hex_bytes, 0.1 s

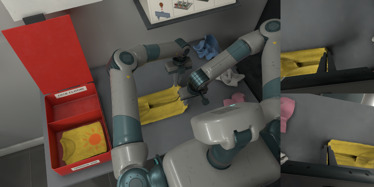R 182 1054 627, -8 98 16, -95 -3 -31, 4. L 142 1055 751, 0 100 -7, 95 2 30, 5. Base. Camera 1126, -5 83 55, 100 6 0

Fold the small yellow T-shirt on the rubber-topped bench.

7EC87B79C80D7FB80CFB07F47877947EA802803FFF800800800
